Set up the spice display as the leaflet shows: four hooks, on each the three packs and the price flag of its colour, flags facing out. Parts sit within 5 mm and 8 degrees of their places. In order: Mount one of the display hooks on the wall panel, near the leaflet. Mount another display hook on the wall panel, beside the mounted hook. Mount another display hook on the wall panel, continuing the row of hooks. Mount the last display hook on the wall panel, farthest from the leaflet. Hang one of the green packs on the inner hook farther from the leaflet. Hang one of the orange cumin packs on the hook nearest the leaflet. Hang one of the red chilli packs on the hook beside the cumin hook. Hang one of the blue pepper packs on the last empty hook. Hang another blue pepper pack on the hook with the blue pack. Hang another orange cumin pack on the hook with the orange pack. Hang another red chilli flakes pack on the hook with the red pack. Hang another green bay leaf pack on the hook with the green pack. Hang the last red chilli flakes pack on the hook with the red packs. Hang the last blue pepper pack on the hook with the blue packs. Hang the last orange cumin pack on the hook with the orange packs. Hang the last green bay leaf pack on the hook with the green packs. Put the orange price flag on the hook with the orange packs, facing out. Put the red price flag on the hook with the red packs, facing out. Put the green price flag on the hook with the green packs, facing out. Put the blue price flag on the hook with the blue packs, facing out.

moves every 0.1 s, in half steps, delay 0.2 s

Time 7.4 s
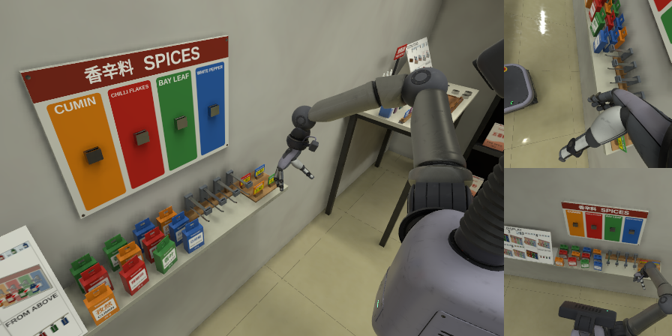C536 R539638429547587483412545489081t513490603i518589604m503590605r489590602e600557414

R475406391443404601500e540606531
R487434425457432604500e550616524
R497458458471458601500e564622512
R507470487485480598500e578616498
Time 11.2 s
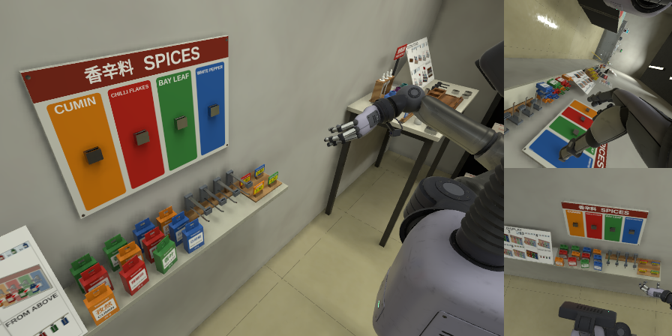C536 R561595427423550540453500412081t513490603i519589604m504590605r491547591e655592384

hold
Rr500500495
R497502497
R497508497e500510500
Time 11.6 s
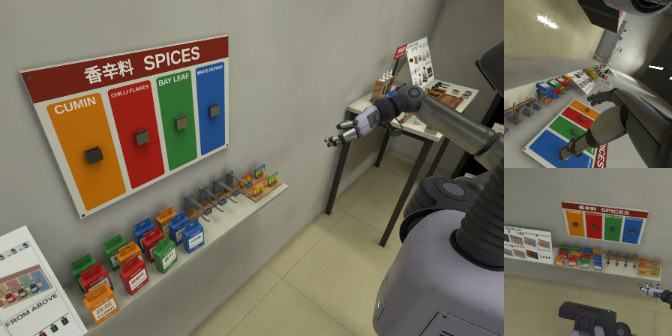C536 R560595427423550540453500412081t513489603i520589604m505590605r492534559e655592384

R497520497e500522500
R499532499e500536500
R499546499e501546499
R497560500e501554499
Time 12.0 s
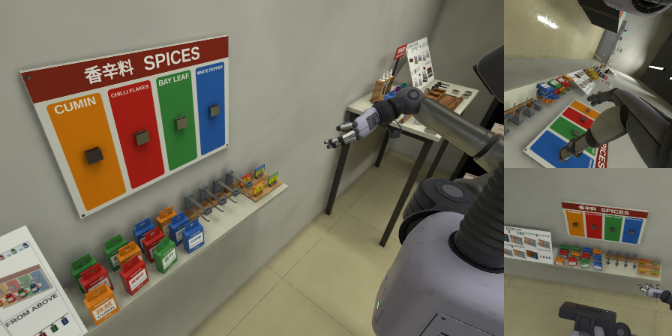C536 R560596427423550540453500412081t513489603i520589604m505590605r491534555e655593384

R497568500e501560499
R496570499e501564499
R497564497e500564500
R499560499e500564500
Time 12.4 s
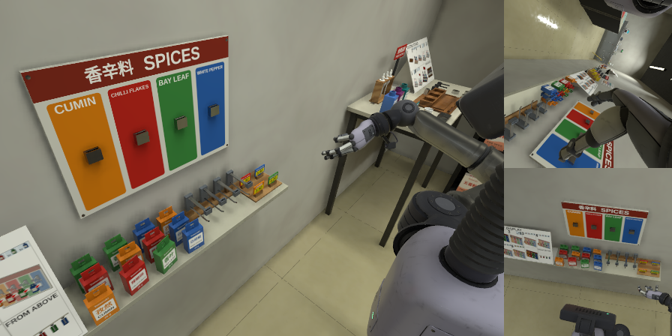C536 R560606427423550540453500412081t513489603i520589604m505590605r491534555e655601384

R499558499e500562500
R499556499e500558500
R497554500e501554501
R497556497e500556500
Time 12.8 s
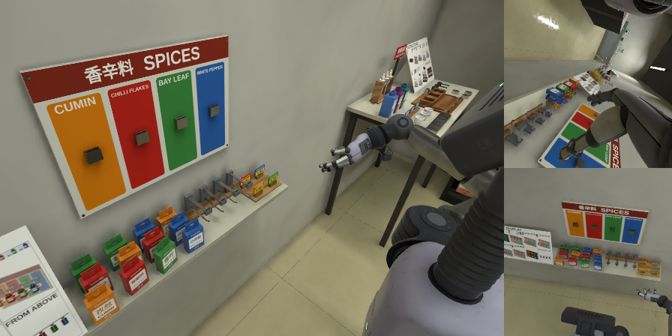C536 R561616427423550540453500412081t513489603i520589604m505590605r491534555e655611384

R499558499e500560500
R499562499e500562500
R497560500e500562500
R497558500e500558500
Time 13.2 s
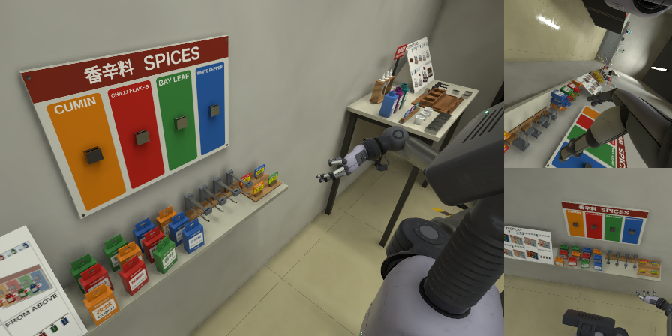C536 R561625427423550540453500412081t513489603i520589604m505590605r491534555e655620384

R496550499e501552501
R497552497e500554500
R497554497e500558500
R499556499e500560500
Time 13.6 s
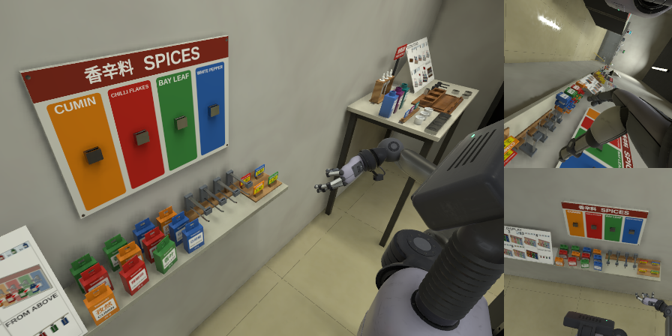C536 R560634427423550540453500412081t513489603i520589604m505590605r491534555e655629384

R499552499e500556500
R499542499e500548503
R499530499e499538501
hold
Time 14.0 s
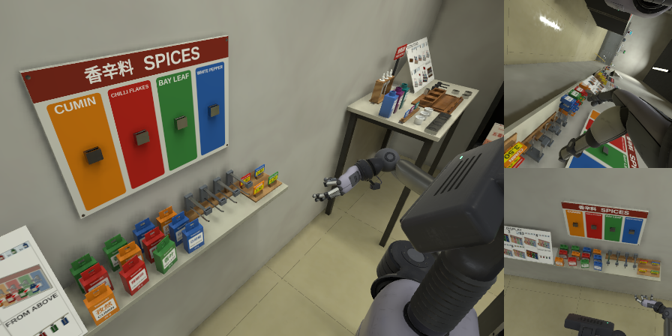C536 R560642427423550540453500412081t513489603i520589604m505590605r491534555e655638384

R497506500
hold
hold
hold
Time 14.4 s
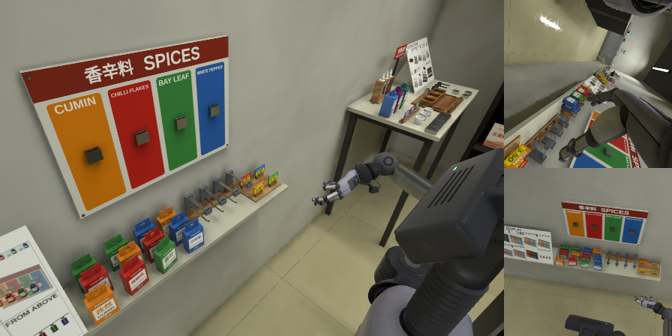C536 R560645427423550540453500412081t513489603i520589604m505590605r491534555e655643384

B505502497
B515506489
B528511480
B540515473
B549519467
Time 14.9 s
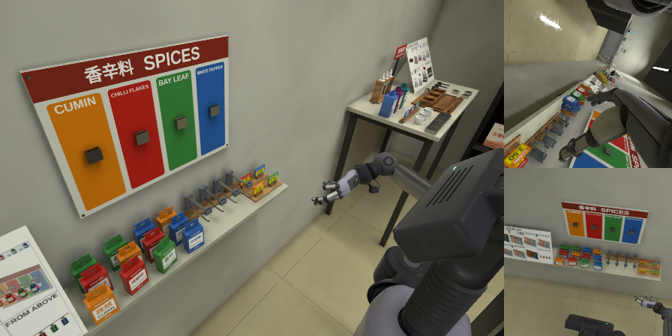C536 R560645428424550541452500412081t513489603i520589604m505590605r491534555e653643384

B555521462
B558521460
B558521460
B555520462
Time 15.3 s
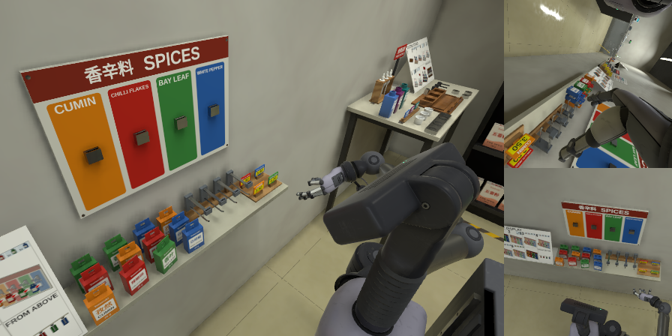C536 R549645433428550548444500417081t513489603i520589604m505590605r491534555e639643380

B548518466
B539514472
B528510480
B516506489
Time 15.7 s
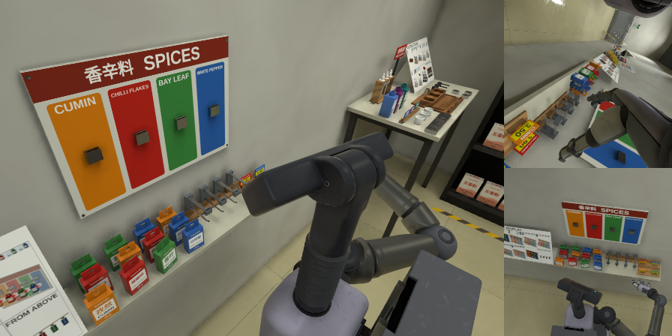C536 R538645441434550556435500424081t513489603i520589604m505590605r491534555e622643378

hold
hold
hold
hold
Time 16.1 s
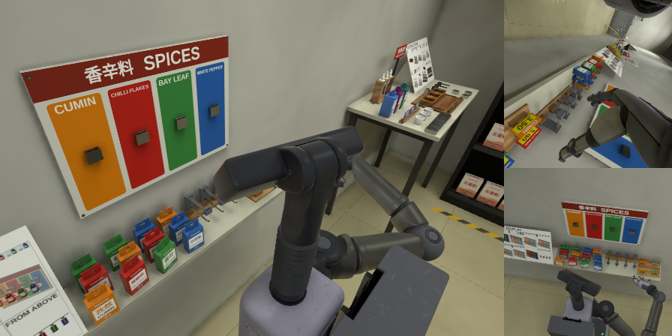C536 R535645444437550559432500427081t513489603i520589604m505590605r491534555e615643378

hold
hold
hold
E501499
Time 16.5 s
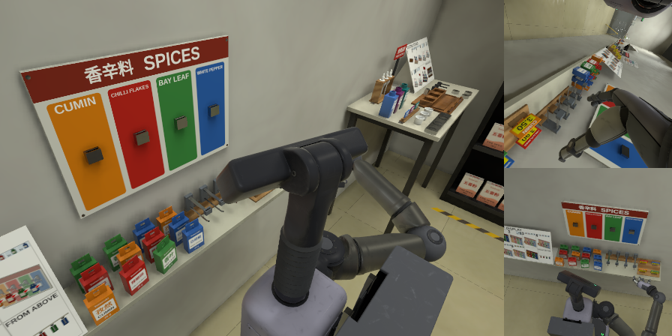C536 R535645444436550559432500427081t513489603i520589604m505590605r491534555e616643378

E513484
E535458
E557432
E566422
E555434
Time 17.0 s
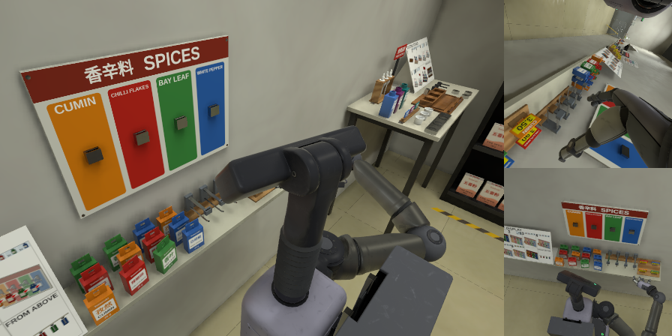C536 R535645444436550559432500427081t513489603i520589604m505590605r491534555e616643378

hold
hold
hold
hold
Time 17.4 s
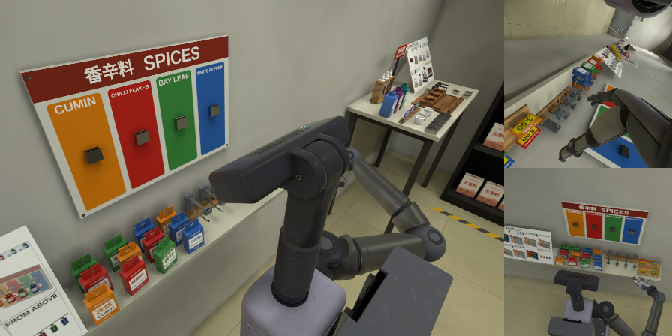C536 R535645444436550559432500427081t513489603i520589604m505590605r491534555e616643378

hold
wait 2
R476504509t500507501i500490501m500492500
R453508520t500512501i500485501m500488500
R418516535t500512501i500487500m500488500
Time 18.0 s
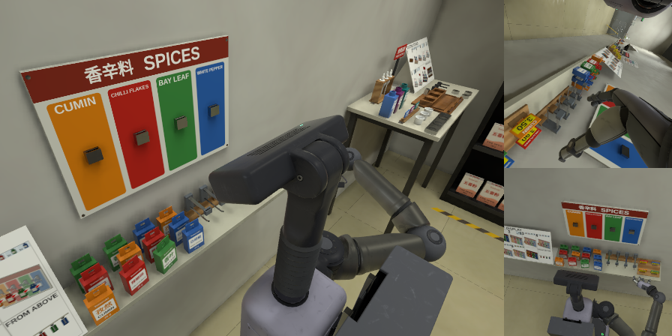C536 R535645444436550559432500427081t513489603i520589604m505590605r491534555e616643378

R394520547t500512500i500496500m500489500
R376524555t500505500i500496500m500495500
R369526559t500505500m500495500
R368530560501502501500t500508500i500494500
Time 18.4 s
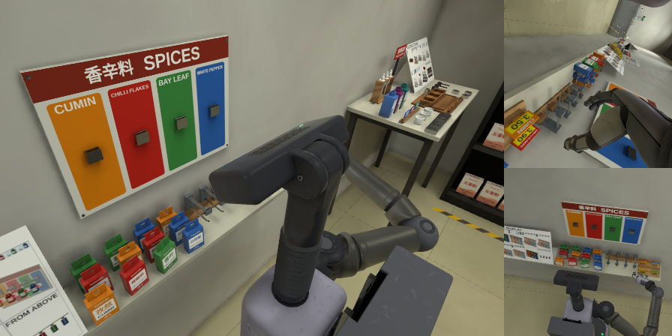C536 R526647448436550559432500427060t513503605i520574605m505576605r491534555e613641386

R375534559t500502500i500499500m500498500
R398538552
R425540540
R455530525
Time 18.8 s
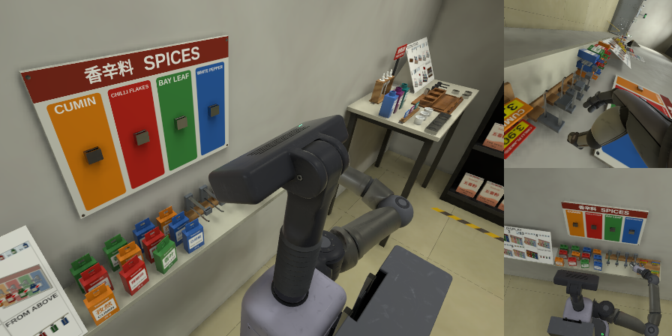C536 R506652458437550559432500427048t513510605i520570605m505571605r491534555e604640405

Rt500499500
hold
hold
hold
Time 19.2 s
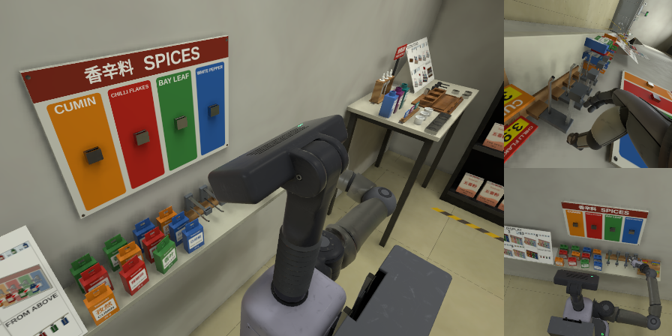C536 R497657463437550559432500427051t513508605i520571605m505571605r491534555e598641412

hold
hold
hold
R501498499
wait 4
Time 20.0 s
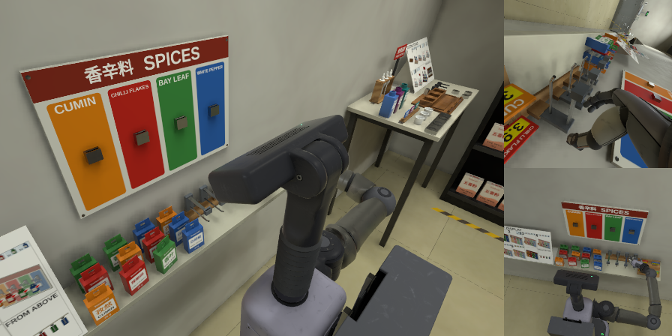C536 R497657463437550559431500427051t513508605i520571605m505571605r491534555e598641412

R486508508t500505500i500495500m500495500
R471516519
R461526528i500495500m500495500
R461528531t500504500i500495500m500495500
R466524529t500504500i500495500m500495500
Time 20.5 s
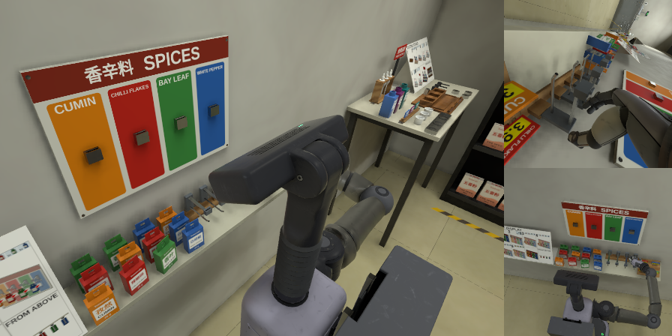C536 R494658465437550559432500427043t513512605i520567605m505567605r491534555e597641414

R475518520t500504500i500495500m500495500
R484510512t500504500i500495500m500495500
Rt500504500i500495500m500495500
Rt500504500i500495500m500495500
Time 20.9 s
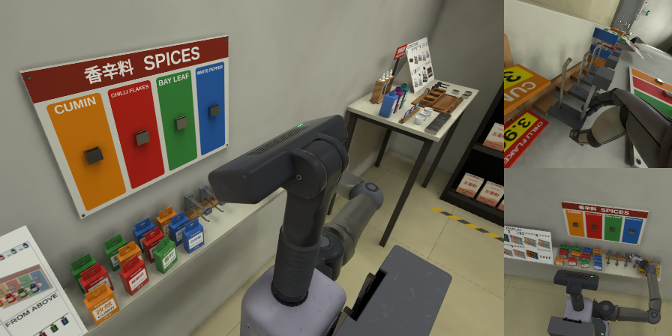C536 R489662470437550559432500427033t513516605i520561605m505561605r491534555e592642418

Rt500505500i500495500m500495500
Rt499500500i500499500m500497500
Rt500508498i500497499m500497498
Rt501516496i499493498m500494497r500500498
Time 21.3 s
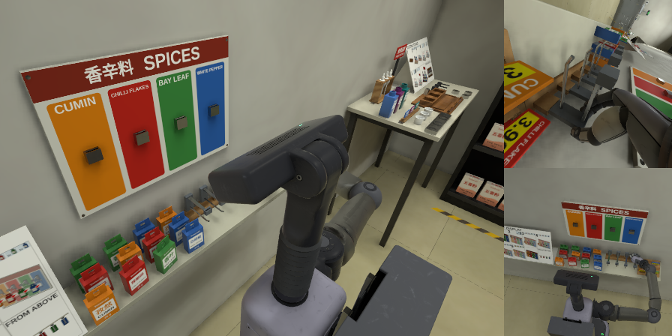C536 R489663470437550559432500427025t513518605i520556606m505556606r491534555e591642419

Rt502521494i499490497m500491496
R499496499r500500498
R499474499t502520494i499489497m499490496r500500498
R502448496r500500498
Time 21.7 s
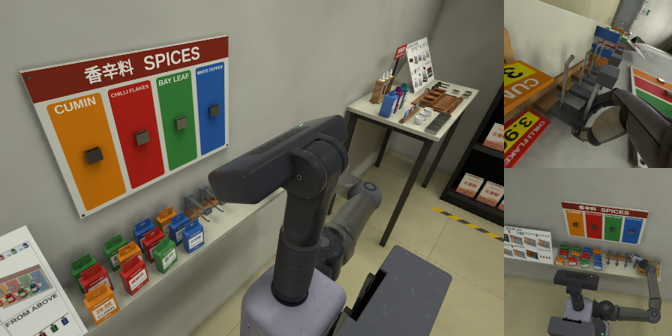C536 R489663470437550559431500427023t513520604i520556605m506556605r491534553e591642419

R502416485r500500498
R504394472
R505378452r500500498
R506368437
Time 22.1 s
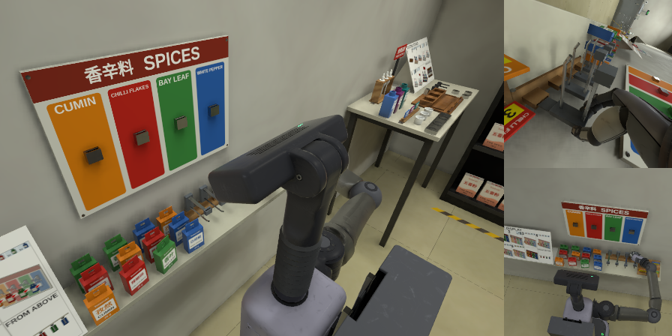C536 R489655469437550559432500427023t513520604i520556605m505556605r491534551e591641419

R504364425
R497366418499500499500m500490497r500501498
R482372410
R467380403
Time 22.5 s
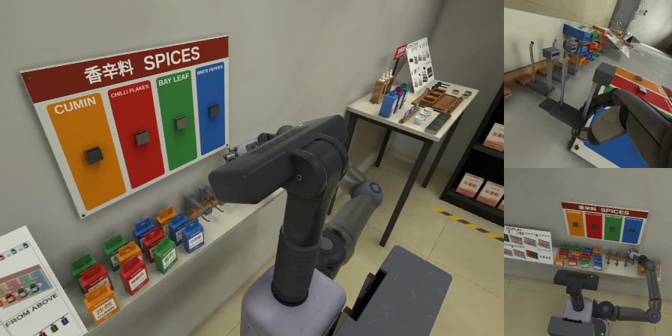C536 R490634460437550559432500427023t513520604i520556605m505556605r491534549e591640419

R448392398e433476543
R433404393r500501499
R420416391
R412422391500500500500
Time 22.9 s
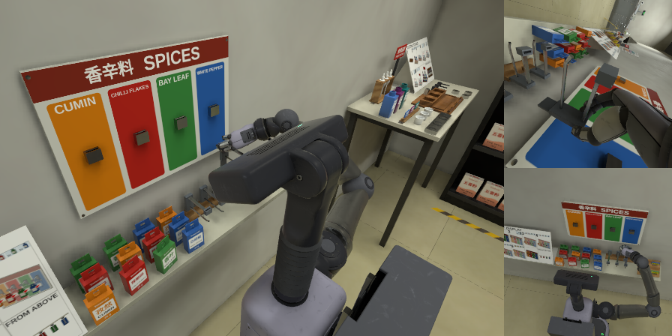C536 R485616445437550559432500427023t513520604i521556605m506556605r491535548e585637423

R409426388
R406428388
R405428389e378428510
R403428393e376424496
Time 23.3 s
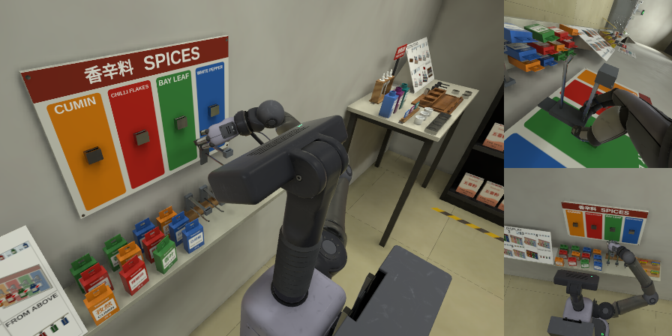C536 R471604428437551559432500427023t513520604i521556605m506556605r491536547e569630430

R400428396e375422483
R397426402500498500500e377420467
R393424406e377418453
R388424413e380420439
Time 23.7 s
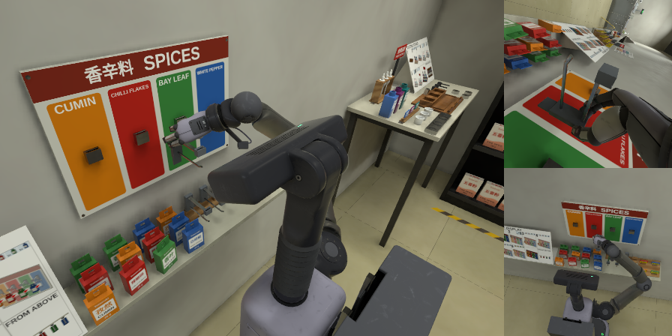C536 R456593412437551559432500427023t513520604i521556605m506556605r491536547e550618431

R385422418500500500500e384424425
R384422422e387430411
R385424429e393438403
R390432441
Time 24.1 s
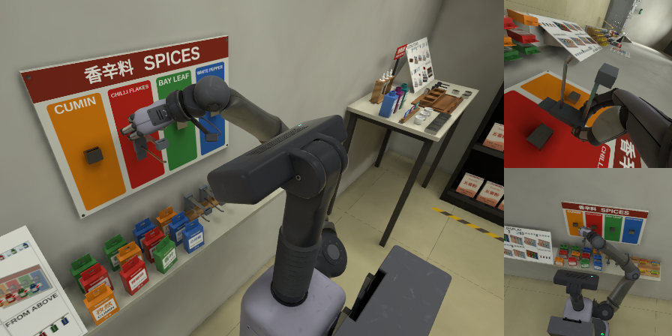C536 R439581399437552558432500427023t513520604i521556605m506556605r491536547e531605422

R405448468
R424464494
R452478507
hold
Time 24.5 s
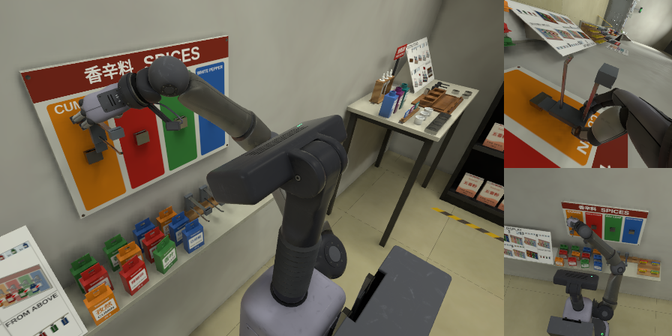C536 R422571391437552558432501427023t513520604i521556605m506556605r491536547e515596407

hold
hold
hold
Rt503520494i498489497m499490496
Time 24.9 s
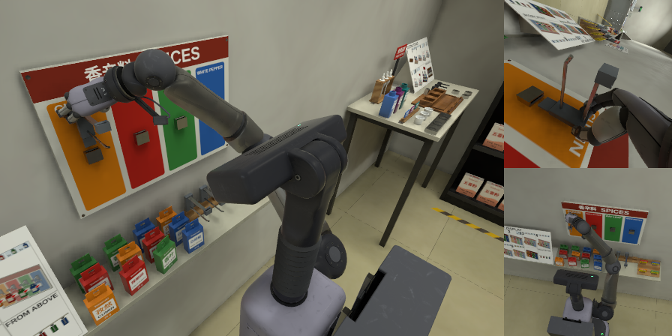C536 R417569392437551558432500427023t513520604i521556605m506556605r491536547e510595401

hold
hold
R501500499
hold
hold
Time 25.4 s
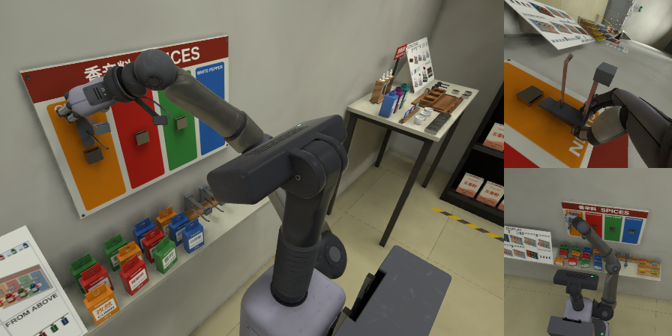C536 R417569392437551558432500427023t514520604i520556606m506555605r491536547e510595401

hold
R499504499499498496500
R499508499500498492500
R497514500500496492500
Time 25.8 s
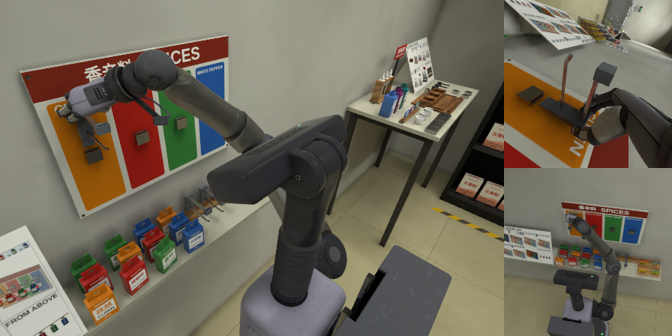C536 R417569392437551558432500427023t514520604i520556606m506555605r491536547e510595402

R497520500502498493500
R499526501
R500530500
R501534499
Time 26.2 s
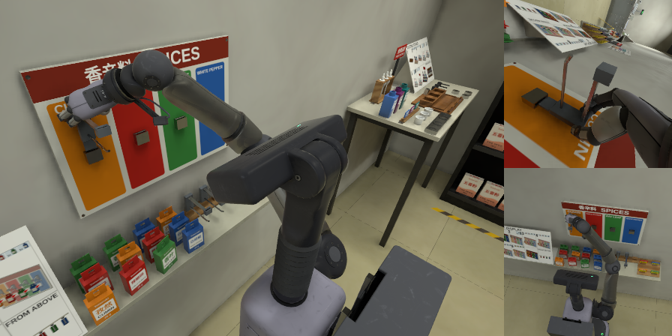C536 R417571392438554558433503426023t514520604i520556606m506555605r491536547e510595401

R500536497e503522527
R500528497
R500516497t500520494m499491497
hold
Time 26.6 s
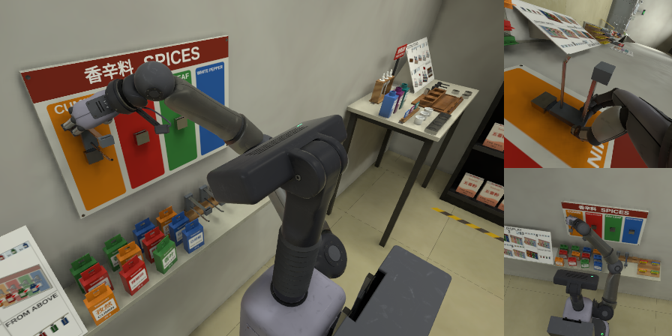C536 R417577393439554558433504426023t514520604i520556606m506555605r491536547e511597405

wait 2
Rt501515496i499492497m500493497
R501498499t500505499i500497499m500498499
R501496499t500499500i500501500m500501500
R504492496t500498500i500502500m500502500
R516478488t500497500i500503500m500503500
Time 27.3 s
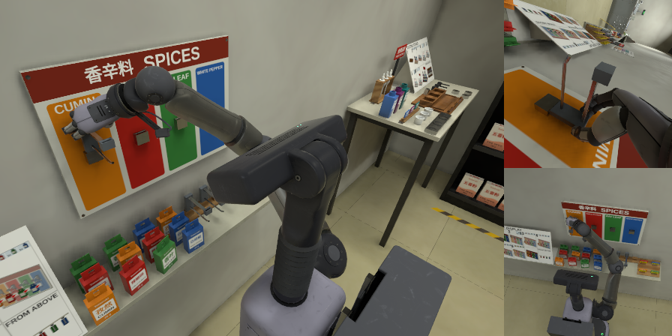C536 R417578393439554558433504426024t513519604i520556605m505556605r491536547e511599406

R535460484t500496500i500504500m500504500
R562448497t500490500i500512500m500512500r500499504
R587446520t500491500i500512500m500512500
R609456546501500501500r500499505e568498543
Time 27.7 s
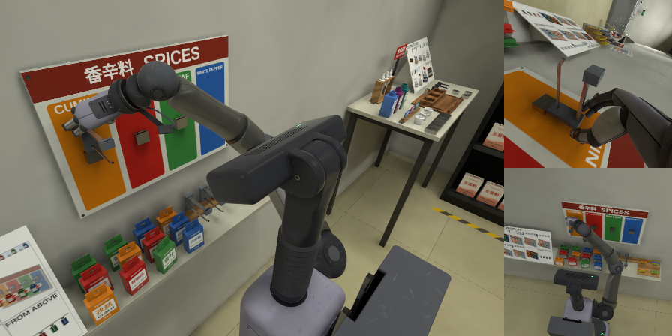C536 R420575391439554558433504426033t513515605i520561606m505560605r491536547e512597406

R619474566500500503500r500499504e580514562
R618508576i500501500r500499504e589538578
R609544579500502503500e596558585
R594580577e596578585
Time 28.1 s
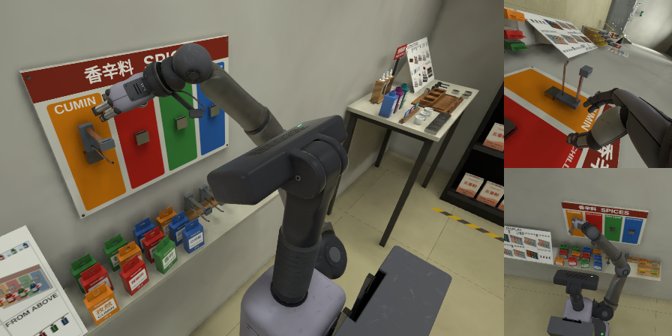C536 R436568398438553558433503426051t513508605i520571606m505571605r491534553e521596411

R580604571
R568618568500500500500
R564624566500500500500
R563626564e608596539
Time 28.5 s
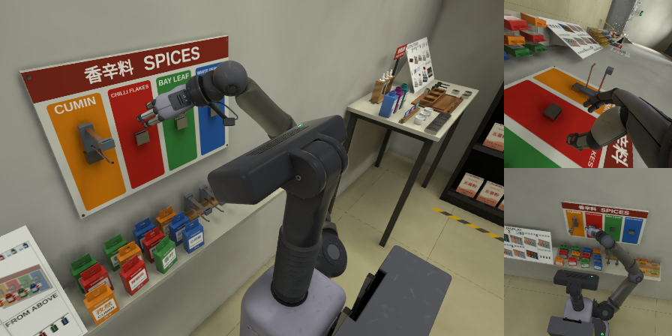C536 R451580411438552558433502426051t513507605i520571606m505571605r491534555e536606424

R563626564500500500500e609598527
R564626563
R564626563500502500500
R564626563
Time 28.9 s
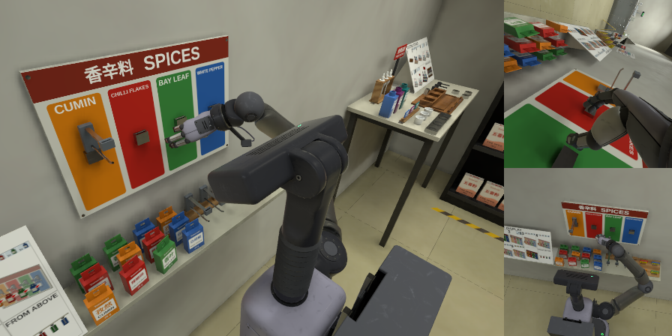C536 R461600422437552558433502426051t513507605i520571606m505571605r491534555e553622432

R564626563501502501500
R566626562
R569626562
R570624560499500501500
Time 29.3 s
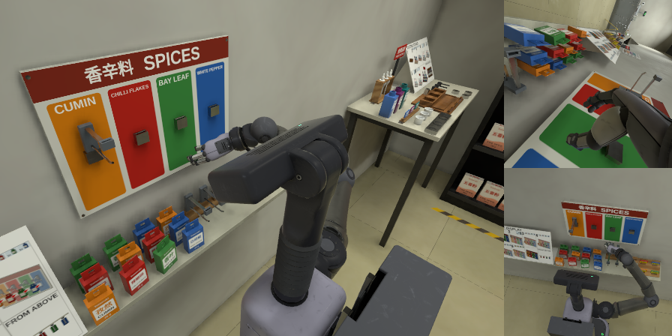C536 R471620432437551559432501427051t513507605i520571606m505571605r491534555e572634430

R569624562
R563622562
R553618560500502503500
R529600555501502501500
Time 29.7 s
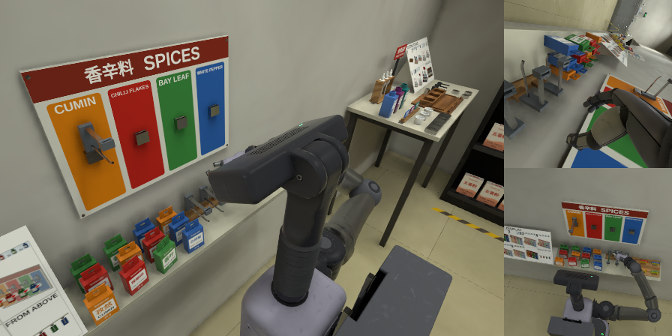C536 R482640442437551558432500426051t513507605i520571606m505571605r491534555e590639420

R507580546
R495550530
hold
hold
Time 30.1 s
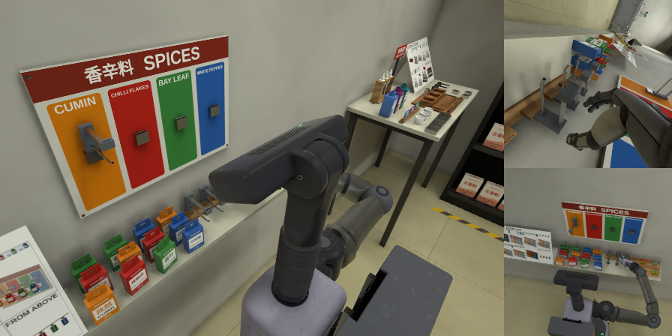C536 R487655450436550559432499427051t513507605i520571606m505571605r491534555e597640414

hold
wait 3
R497498500
R494498500
hold
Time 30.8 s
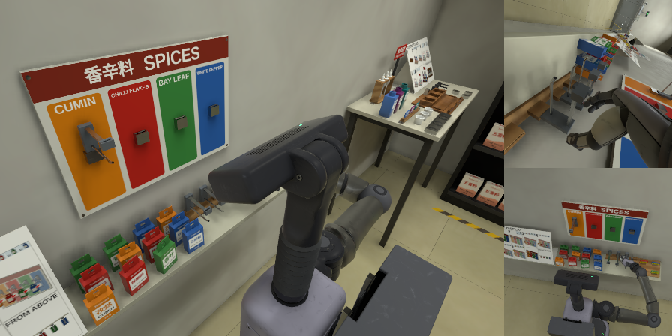C536 R486657452437550559432500427051t513507605i520571606m505571605r491534555e596641415

hold
R499498499
hold
hold
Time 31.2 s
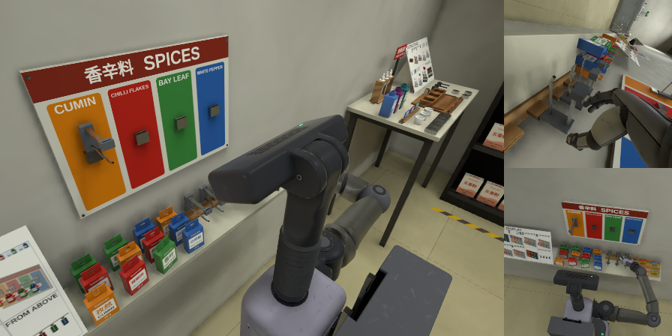C536 R486657452437550559432500427051t513507605i520571606m505571605r491534555e595641415

R487508509t499505500i500496500m500495500
R475516520
R465524530t500505500i500495500m500495500
R462526533t500504500i500495500m500495500
R468524527t500504500i500495500m500495500
R475518520t500504500i500494500m500495500
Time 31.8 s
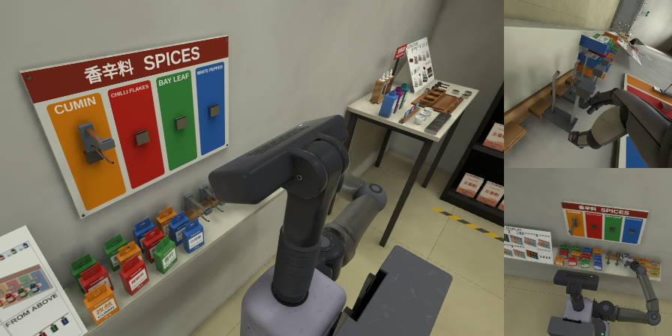C536 R483659454437550559432500427043t512512605i520567606m505566605r491534555e593641418

R484510512t500504500i500494500m500495500
Rt500504500i500494500m500495500
Rt500504500i500494500m500495500
Rt500504500i500494500m500495500
